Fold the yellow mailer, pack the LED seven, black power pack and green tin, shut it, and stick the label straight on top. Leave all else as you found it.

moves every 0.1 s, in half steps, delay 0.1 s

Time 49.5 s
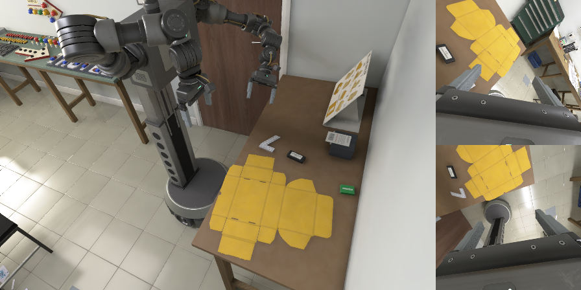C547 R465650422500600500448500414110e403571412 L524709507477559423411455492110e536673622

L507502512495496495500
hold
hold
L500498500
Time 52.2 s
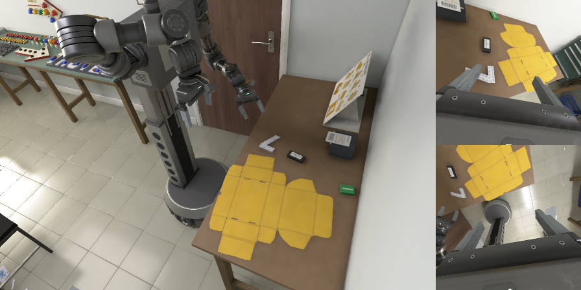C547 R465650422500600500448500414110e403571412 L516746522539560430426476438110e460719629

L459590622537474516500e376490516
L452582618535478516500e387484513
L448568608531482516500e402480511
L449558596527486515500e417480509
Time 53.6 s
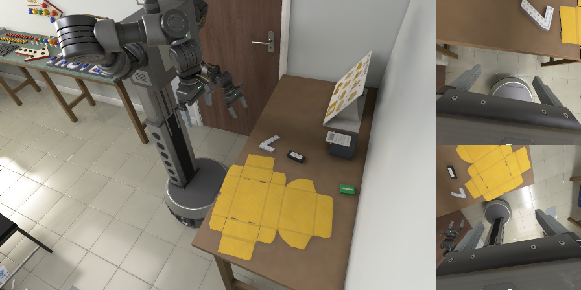C547 R465650422500600500449500414110e403571412 L499770559536587466445491417110e427712634

R507514506502490499500
R512524509502484499500e512520487
R517534515503478497500e515530481
R520542520505474495500e520536478
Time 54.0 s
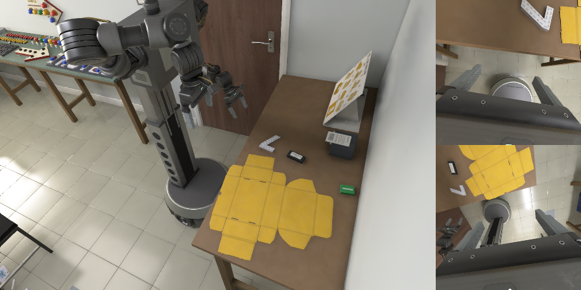C547 R467654424501600501457502410110e406574410 L499770559536587466445491417110e427712634

R523548523506468493500e521542477
R524554527508464494500e522550473
R524560533508460492500e522560471
R527564540509458488500e523568469
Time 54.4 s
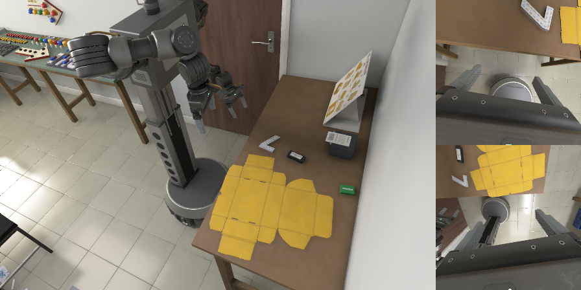C547 R471665429504600507480508402110e410584405 L499770559536587466445491417110e427712634

R527568545510456484500e519576468
R526570548511454482500e516580469
R523570552511454480500e514588471
R522568556513454476500e509590473
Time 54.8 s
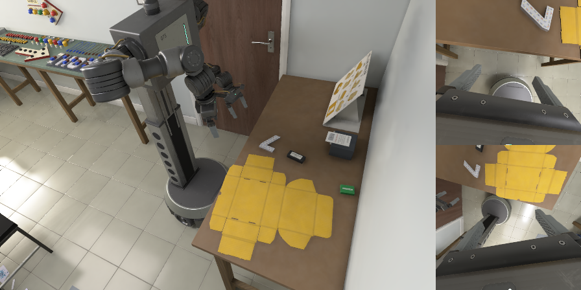C547 R476678438511598516512515402110e414599400 L500770559536587466445491417110e427712634

R522564558513456474500e501600471
R520562557512456470500e496604476
R516558556511460468500e489606480
R513554553509464465500e481600487
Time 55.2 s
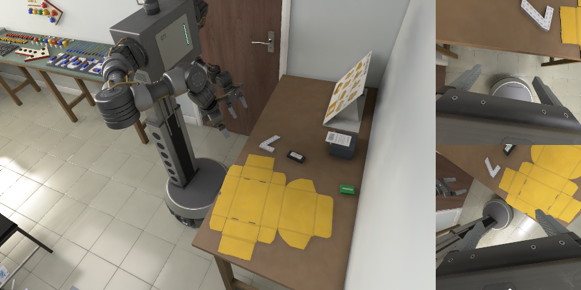C547 R480690449523593529542517411110e414619395 L500770559536587466445491417110e427712634

R512548549507468465500e476602487
R509542544503472464500e467604493
R505538536502476463500e462602496 Le501504498
R503532528499480465500e454596500
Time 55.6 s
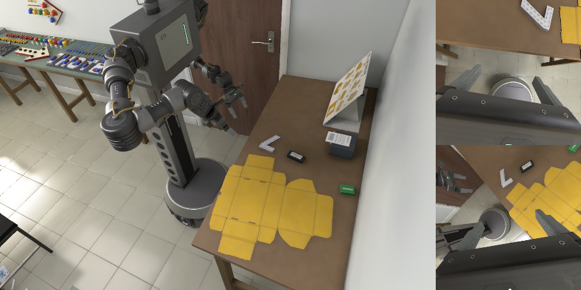C547 R482699458538585537562507422110e409638393 L500770559536587466445491417110e427712634

R499532520497484466500e449588503
R497526512492488467500e445580506
R493524504490492468500e442572509
R490522497487494472500e439566511
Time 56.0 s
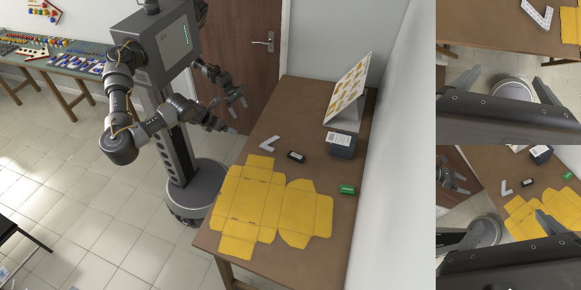C547 R482705460552577538569489428110e399654395 L499770559536587466445491417110e427712634

R486522492486496476500e439558513
R483518485483498477500e438548515
R480518482482500481500e440544515
R480516480480500482500e444538516
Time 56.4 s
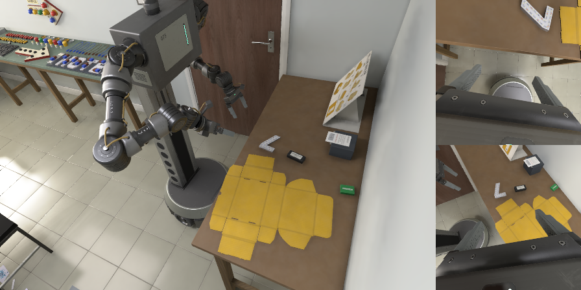C547 R479708458562572532568473432110e390662397 L499770559536587466445491417110e427712634

R479514478481502487500e448532515
R479512478480502489500e453524514
R479512478482502491500e457518513
R480510482483502493500e461516512
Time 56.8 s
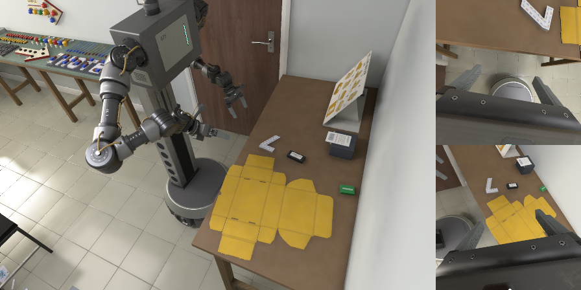C547 R474711454569569521564457436110e378669400 L499770559536587466445491417110e427712634

R482508483486502496500e466514510
R483506485488502497500
R487506486490500497500
R490504491492500498500
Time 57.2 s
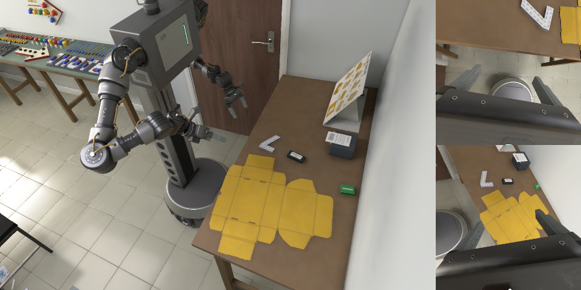C547 R471712451571569515562450439110e373671401 L499770559536587466445491417110e427712634

R495502495
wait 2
R500500500
R501500502
R506502508502502499500e502520509
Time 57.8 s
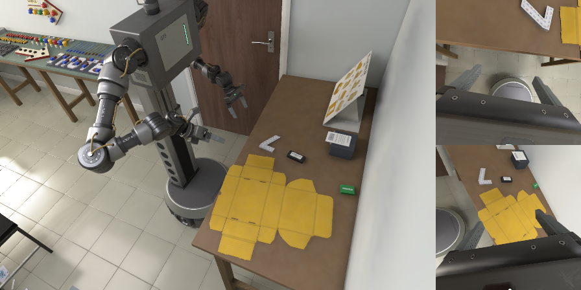C547 R470713450571569514562448440110e371671402 L500770559536587466445491417110e427712634

R514506516507506496500
R524510527512508493500
R532512534517512490500e503562536
R537516539523516490500e499580551
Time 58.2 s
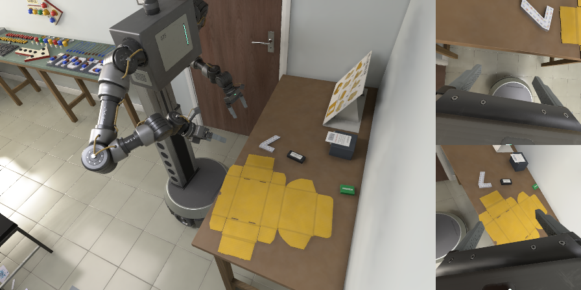C547 R474714453574566515558450435110e372679406 L499770559536587466445491417110e427712634

R537522539530524489500e492592568
R534530534531530492500e486596583
R526540528533538494500e475600601
R514552518535544499500e464598619
